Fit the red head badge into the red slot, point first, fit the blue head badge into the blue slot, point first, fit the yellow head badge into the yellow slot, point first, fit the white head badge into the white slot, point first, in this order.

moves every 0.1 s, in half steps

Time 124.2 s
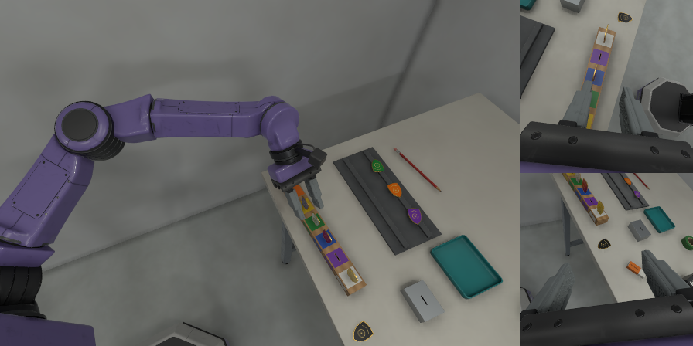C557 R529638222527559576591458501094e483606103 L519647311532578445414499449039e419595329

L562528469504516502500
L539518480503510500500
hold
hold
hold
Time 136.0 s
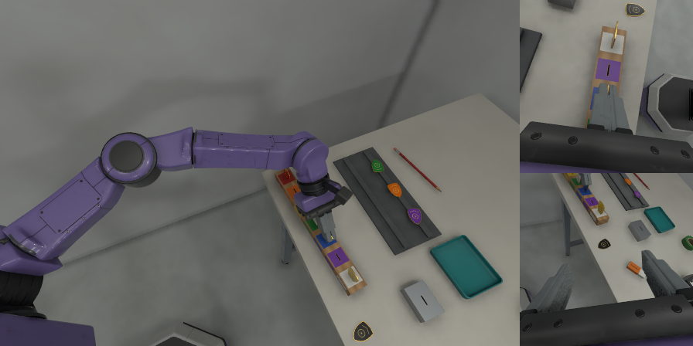C557 R529638222526559576591458501094e483606103 L530664303527579445410500456001e433606321

L500512500
L500512500
L500510500
L500506500
hold
hold
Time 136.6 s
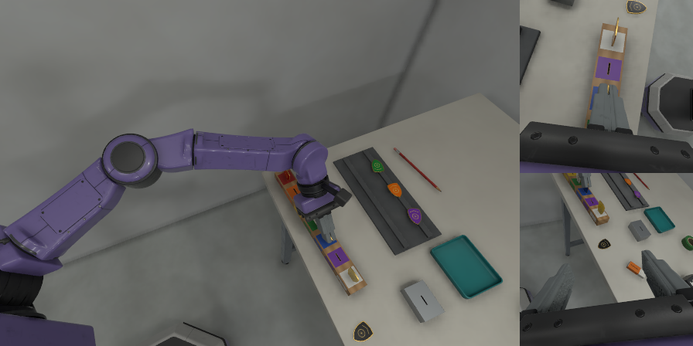C557 R529638222526559576591458501094e483606103 L530665303528579445410501456001e433607321

L500502500499500501539
hold
hold
hold
L500494500
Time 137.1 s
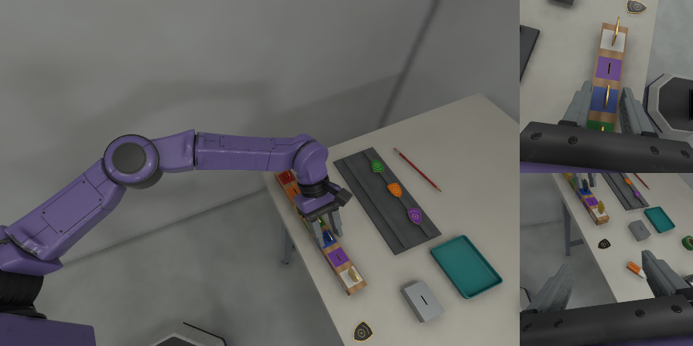C557 R529638222526559576591458501094e483606103 L530666303527579445410500456040e433607321

L498470504e494478497
L499444501
L515432469
L533436430
L548458399
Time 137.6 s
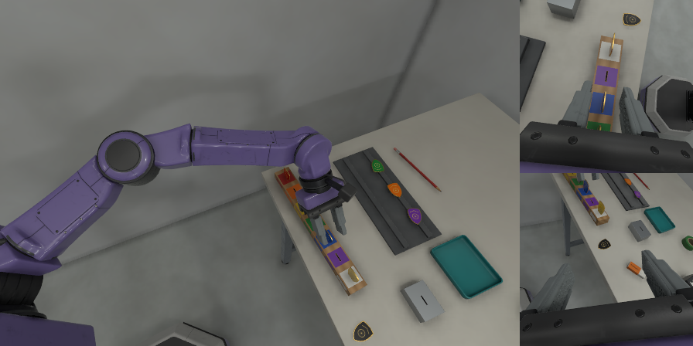C557 R529638223527559576591458501094e483606103 L531658300527579445410500456040e434602319

L552480392
L546496406
L536504427
L522506454
hold
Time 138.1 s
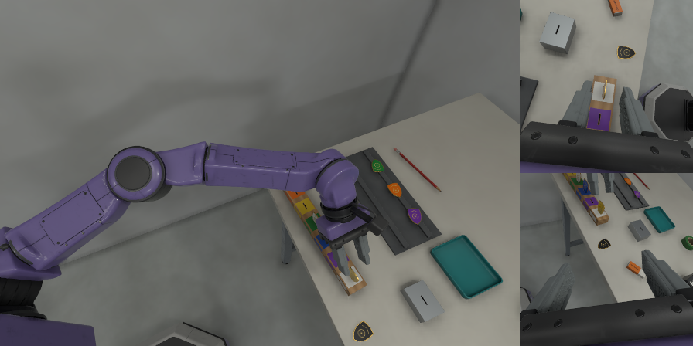C557 R529638222526559576591458501094e483606103 L539656283527579445410499456040e441603310

hold
hold
hold
L502514496
L503530494
L505544490
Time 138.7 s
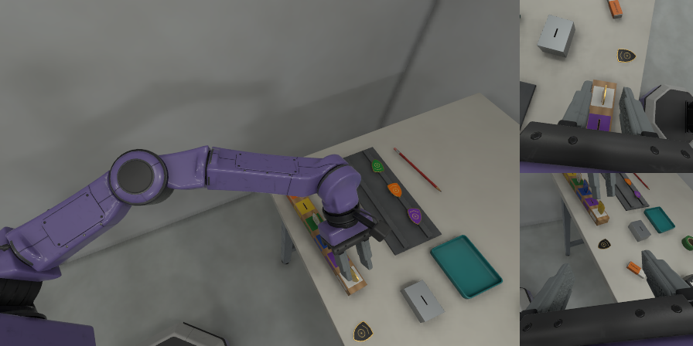C557 R529638222526559576591458501094e483606103 L540657282527579445410500456040e442604310

L507550490
L506544492
L504532493
L500520494
hold
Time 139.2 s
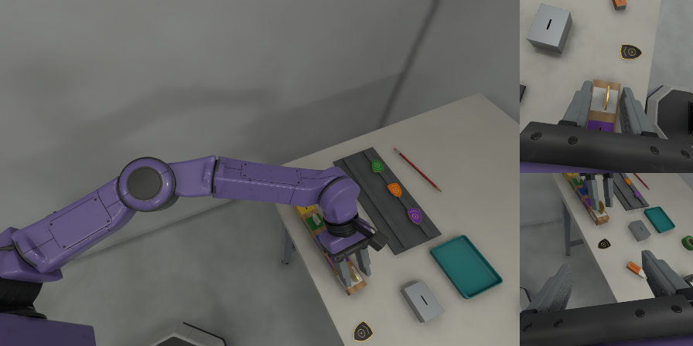C557 R529638222526559576591458501094e483606103 L541665280527579445410500456040e443608309

hold
L500502500500500500460
L500500500
hold
hold
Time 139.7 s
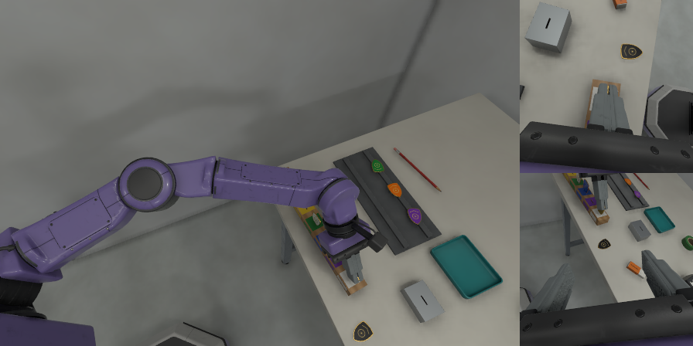C557 R529638222526559576591458501094e483606103 L541665280527579445410500456001e443608309

hold
hold
L500488500
L500474503
L500454511
L498442530
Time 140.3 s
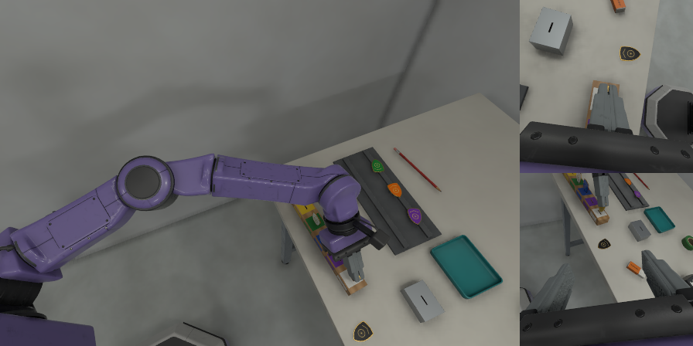C557 R529638222526559576591458501094e483606103 L541662281527579445410500456001e443607309

L494444564
L486456596
L471472624
L455486639e469494537
L434494643e450488555
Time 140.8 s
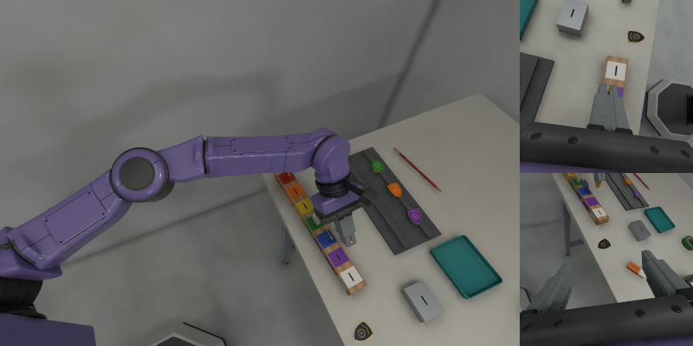C557 R529638222526559576591458501094e483606103 L537655300527579445410500456001e441605312

L419498638e439486566
L410502624
L412506611
L428520587
L446536562
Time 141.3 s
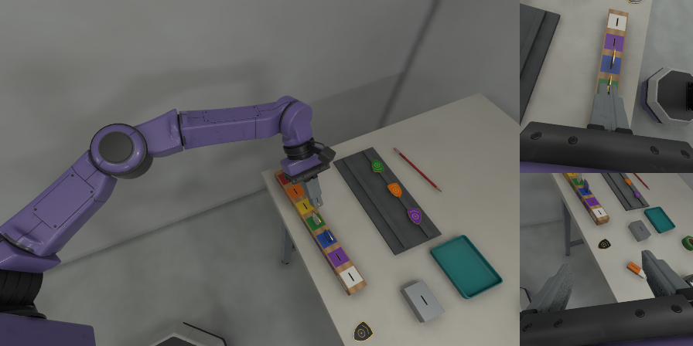C557 R529638223526559576591458501094e483606103 L522656322528579445410500456001e429603324

L468544536
L484542518
L494528508
hold
hold
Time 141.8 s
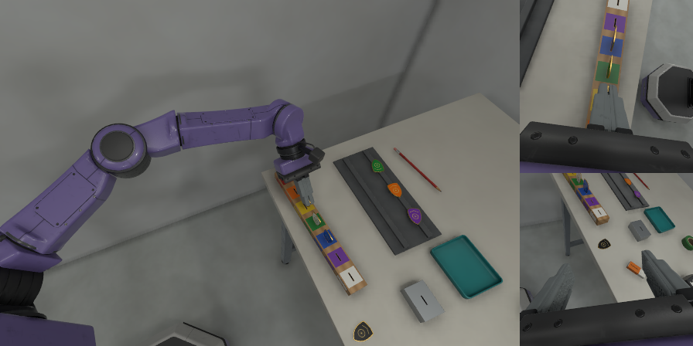C557 R529638222526559576591458501094e483606103 L519662325527579445410500456001e426606327

hold
hold
L499502499
L499506499
L497510500
L499510501
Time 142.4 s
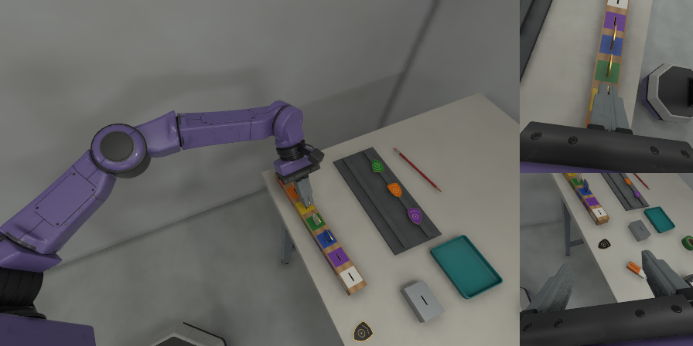C557 R529638222526559576591458501094e483606103 L519663325527579445410500456001e426606327

L499512501
L500512500
L500512500
L500512500
L500510500501498499500
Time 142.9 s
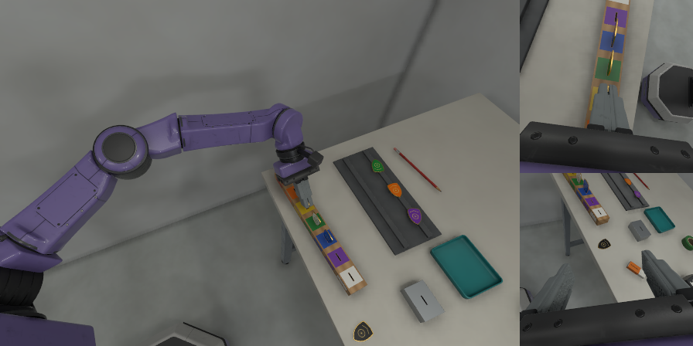C557 R529638222526559576591458501094e483606103 L519665325527579445410500456001e426607327

hold
hold
hold
hold
L500504500499500501539
hold
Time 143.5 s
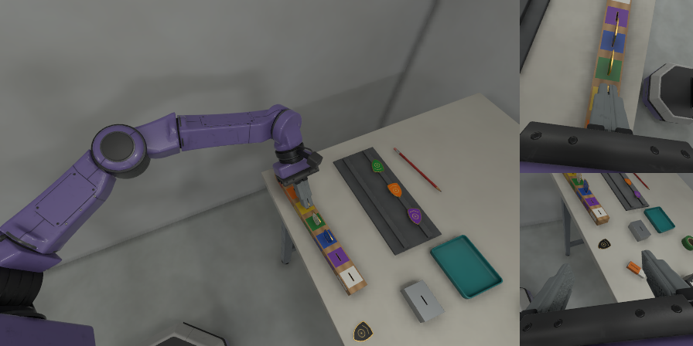C557 R529638222526559576591458501094e483606103 L519665325528579445411501455002e425607327

hold
hold
L500494500
L497470503
L498444504
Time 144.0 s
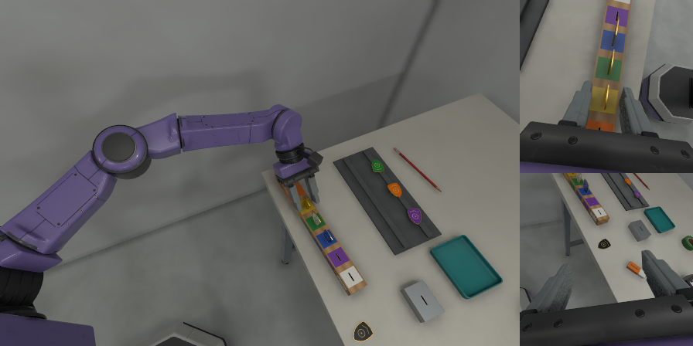C557 R529638222526559576591458501094e483606103 L519665325528579445411500455040e426607327

L509432483
L520438457
L528462440
L528486440
L521498458
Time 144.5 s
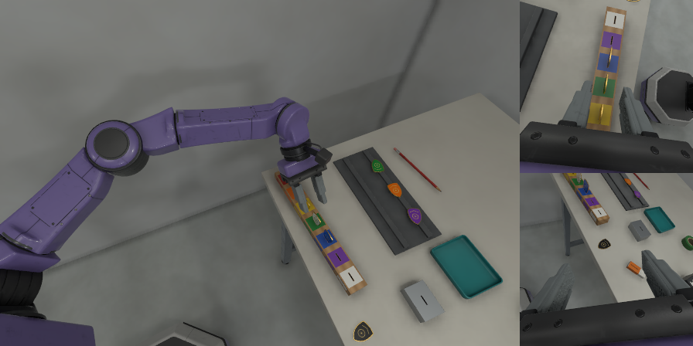C557 R529638222526559576591458501094e483606103 L522656319528579445411500455040e427602326

hold
hold
hold
hold
L502516496
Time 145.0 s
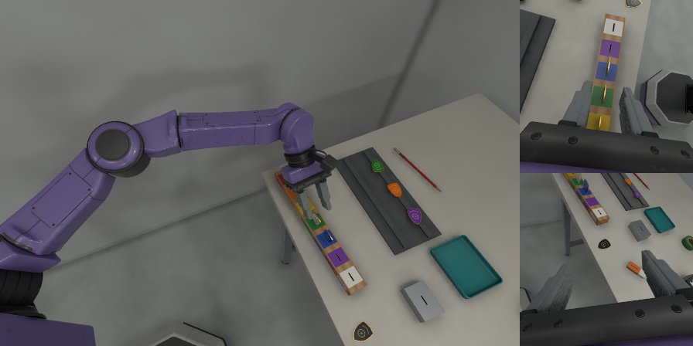C557 R529638222526559576591458501094e483606103 L523656316528579445411500455040e427602325

L503532494
L505546490
L505550490
L505542490
L504532493503502500500
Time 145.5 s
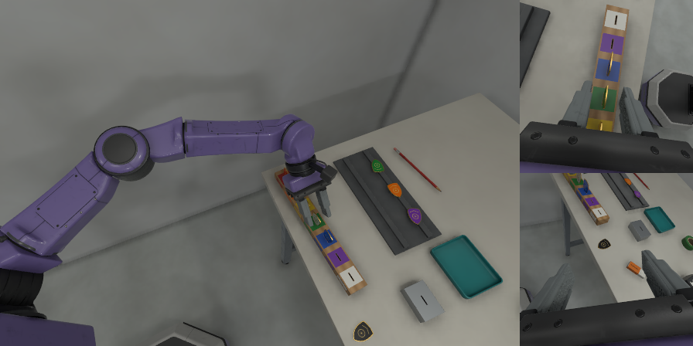C557 R529638222526559576591458501094e483606103 L524664314528579445411500455040e428606325

L502520496
hold
L500504500500500500500
L500502500500500500460
L500500500
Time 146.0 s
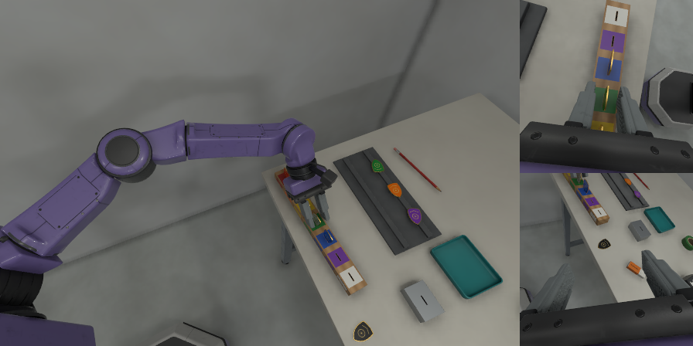C557 R529638222526559576591458501094e483606103 L524665314527579445410500456016e429607325

hold
hold
hold
hold
L500488500
L501474499e499482496
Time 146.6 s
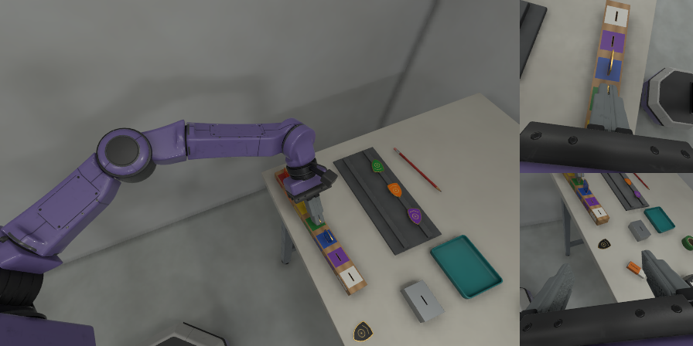C557 R529638222526559576591458501094e483606103 L524665314527579445410500456001e429607325

L510454493
L525442482
L548444457
L568454432
L575472399
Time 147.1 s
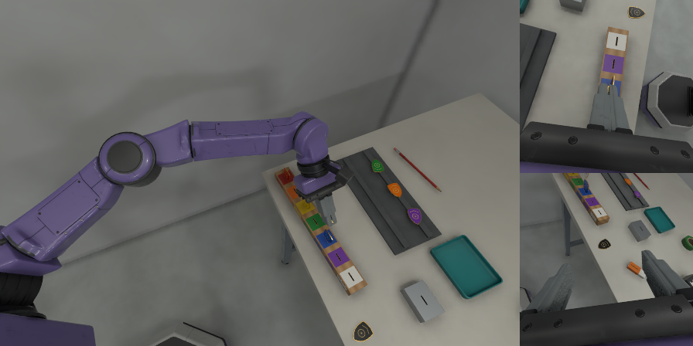C557 R529638223527559576591458501094e483606103 L531656308527579445410500456001e434603320

L570486376
L553498364
L536506367
L523520390
L515534420
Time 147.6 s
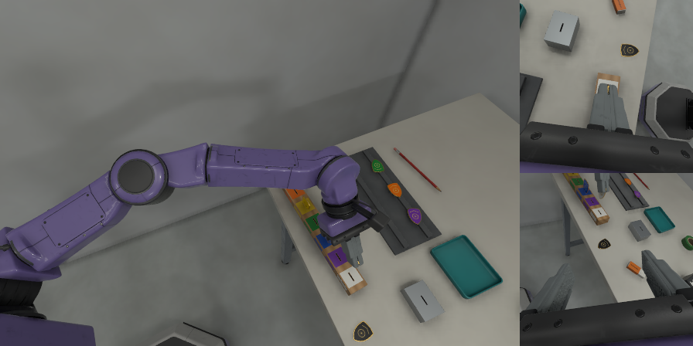C557 R529638222527559576591458501094e483606103 L540656284527579445410500456001e442603310

R500500500 L508542454
L505540476
L502528490
hold
hold
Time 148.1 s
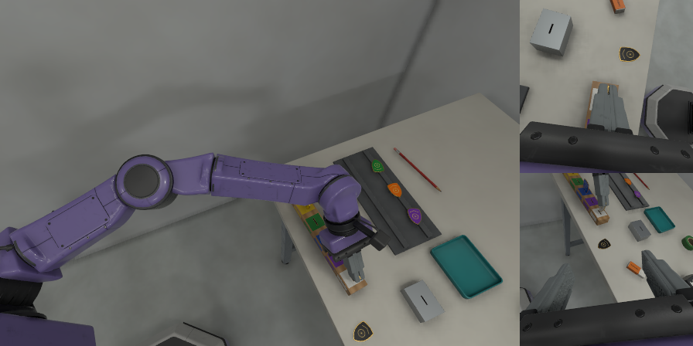C557 R529638222526559576591458501094e483606103 L541662280527579445410500456001e443606309

hold
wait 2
L500504500
L500506500
L500508500
L500510500
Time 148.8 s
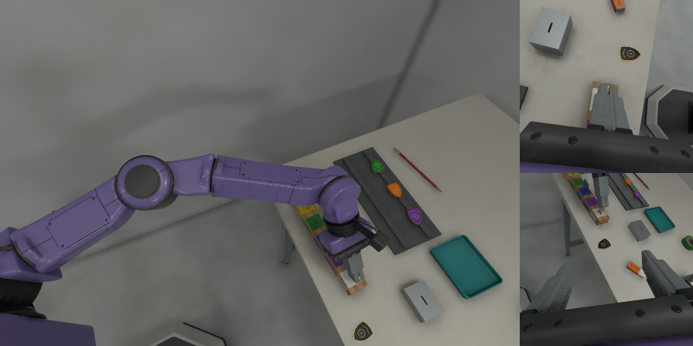C557 R529638222526559576591458501094e483606103 L541663280527579445410500456001e443607309

L500510500e500498497
L500512500
L500512500
L500512500
hold
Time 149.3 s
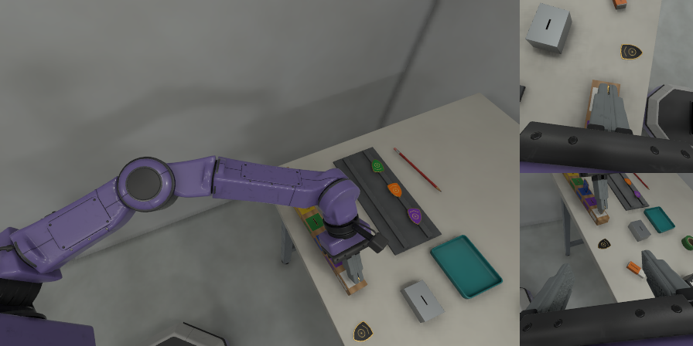C557 R529638222526559576591458501094e483606103 L541665280527579445410500456001e443607309

hold
hold
L500504500
hold
hold
L500500500
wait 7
L500500500500500500539
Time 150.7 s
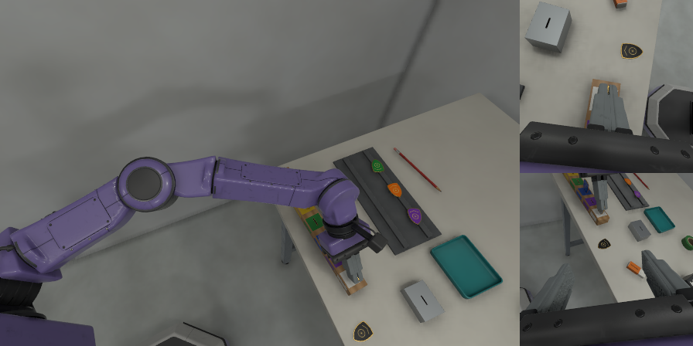C557 R529638222526559576591458501094e483606103 L541665280527579445410500456001e443607309

hold
hold
hold
L499496501
L496482507
L491464517
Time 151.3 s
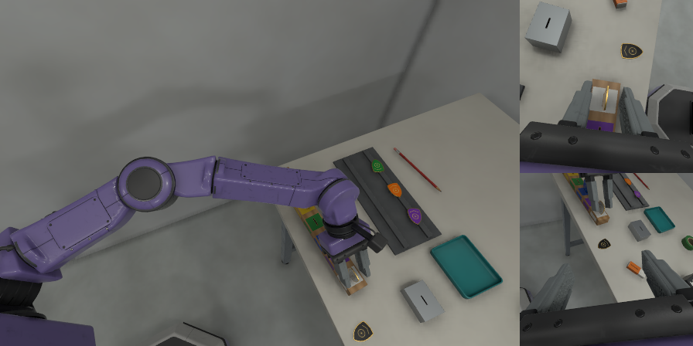C557 R529638222526559576591458501094e483606103 L541665280527579445410500456040e443607309

L486440529
L481422541500500500527
L476410550
L472410554500500500540
L473420553499500501527
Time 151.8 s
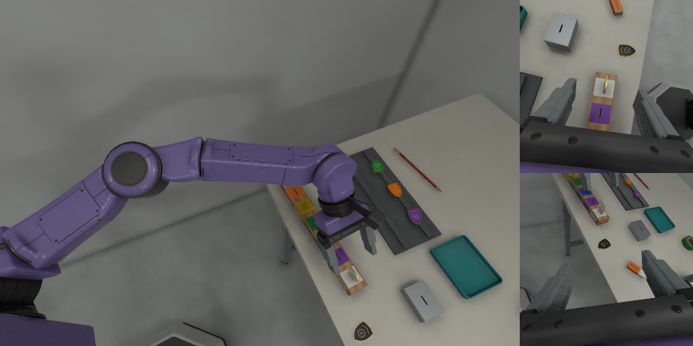C557 R529638222526559576591458501094e483606103 L538652287528579445410501456081e439600313

L475436546
L484460532
L490478518500500500500
L496492507
hold
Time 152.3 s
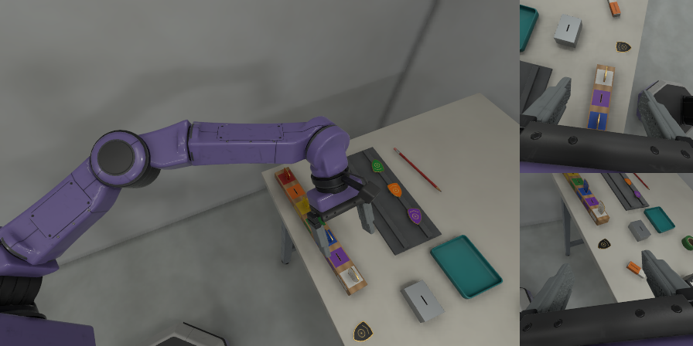C557 R529638222526559576591458501094e483606103 L534644293527579445410500456094e436597315

hold
hold
hold
hold
hold
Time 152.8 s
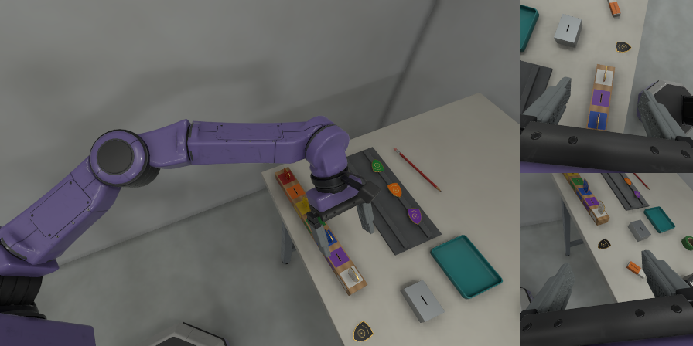C557 R529638222526559576591458501094e483606103 L534643293527579445410500455094e436597315

hold
hold
hold
hold
hold
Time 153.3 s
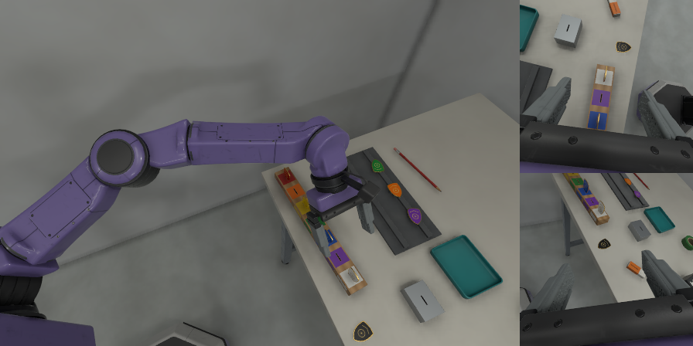C557 R529638222526559576591458501094e483606103 L534643293527579445410500456094e436597315

done
